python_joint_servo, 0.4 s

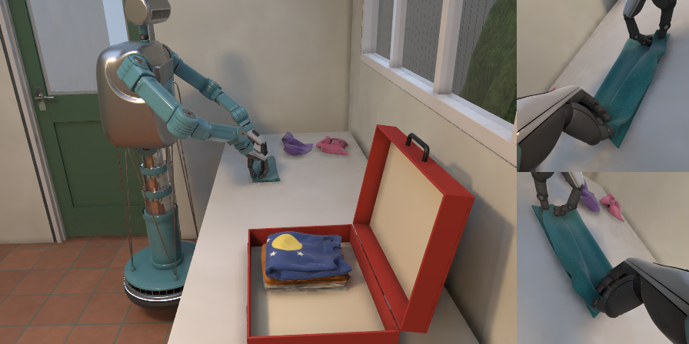R joints 53 36 -84 84 36 -42 41, 494 -160 23, -8 -4 -100, 91 40 -9, 10, tips 16 35 123, 21 61 125, 4 61 125. L joints 51 22 -81 79 28 -51 48, 493 67 24, -8 3 -100, -92 38 8, 9, tips 15 -35 124, 21 -59 125, 4 -59 124. Torso joints 388. Base. Camera 546 -1886 749, -2 92 -38, 100 1 -5
right.servo_j([0.925, 0.626, -1.460, 1.458, 0.633, -0.738, 0.710])
right.gripper.move(0.010)
right.move_thumb(0.016, 0.035, 0.123)
right.move_index(0.021, 0.061, 0.125)
right.move_middle(0.004, 0.061, 0.125)
left.servo_j([0.895, 0.393, -1.417, 1.387, 0.493, -0.885, 0.838])
left.gripper.move(0.009)
left.move_thumb(0.015, -0.035, 0.124)
left.move_index(0.021, -0.059, 0.125)
left.move_middle(0.004, -0.059, 0.124)
torso.move(0.388)
base.move(0.000, 0.000, 0.000)

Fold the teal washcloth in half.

right.servo_j([0.868, 0.667, -1.431, 1.518, 0.510, -0.699, 0.782])
right.gripper.move(0.031)
right.move_thumb(0.015, 0.024, 0.124)
right.move_index(0.021, 0.073, 0.125)
right.move_middle(0.004, 0.074, 0.125)
left.servo_j([0.849, 0.434, -1.407, 1.451, 0.385, -0.856, 0.900])
left.gripper.move(0.031)
left.move_thumb(0.015, -0.025, 0.124)
left.move_index(0.021, -0.074, 0.125)
left.move_middle(0.004, -0.075, 0.126)
